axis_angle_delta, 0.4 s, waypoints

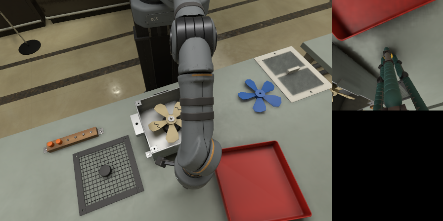R 699 6 15, 0 1 -100, 93 37 0, 27. Base. Camera 807 -64 687, -50 4 -86, 15 99 -4

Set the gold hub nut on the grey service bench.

position: 0.0 0.0 -0.1; rotation: 0.02 0.91 0.42 0.1; gripper: 4.0
base: 0.0 0.0 0.0
